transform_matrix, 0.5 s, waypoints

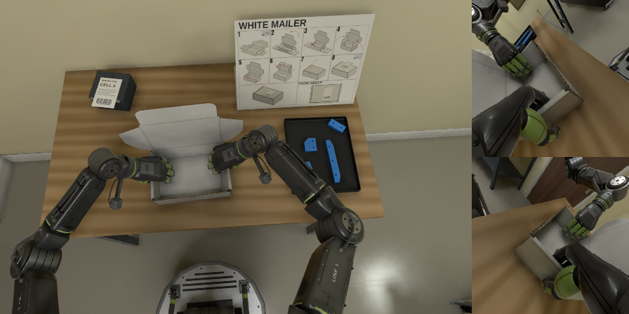R 517 -116 27, 14 3 -99, -20 98 0, 23, tips 15 31 123, 21 70 125, 4 67 125, -12 64 121, -28 66 109. L 491 104 23, 11 12 -99, -5 99 12, 37, tips 14 -22 124, 21 -75 126, 4 -72 125, -12 -73 121, -27 -75 109. Base. Camera 207 -127 938, 35 -3 -93, -7 -100 0
right matrix: -0.970 -0.201 0.139 0.517 -0.199 0.980 0.031 -0.116 -0.142 0.002 -0.990 0.027; gripper: 0.023; thumb: 0.015 0.031 0.123; index: 0.021 0.070 0.125; middle: 0.004 0.067 0.125; ring: -0.012 0.064 0.121; little: -0.028 0.066 0.109
left matrix: -0.993 -0.050 0.105 0.491 -0.037 0.992 0.121 0.104 -0.111 0.116 -0.987 0.023; gripper: 0.037; thumb: 0.014 -0.022 0.124; index: 0.021 -0.075 0.126; middle: 0.004 -0.072 0.125; ring: -0.012 -0.073 0.121; little: -0.027 -0.075 0.109
base: 0.000 0.000 0.000

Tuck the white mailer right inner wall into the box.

right matrix: -0.970 -0.201 0.136 0.518 -0.199 0.980 0.029 -0.117 -0.139 0.001 -0.990 0.025; gripper: 0.007; thumb: 0.017 0.049 0.118; index: 0.021 0.056 0.122; middle: 0.004 0.060 0.123; ring: -0.012 0.061 0.121; little: -0.028 0.064 0.109
left matrix: -0.994 -0.049 0.099 0.491 -0.034 0.989 0.142 0.105 -0.105 0.138 -0.985 0.011; gripper: 0.043; thumb: 0.015 -0.022 0.124; index: 0.022 -0.087 0.126
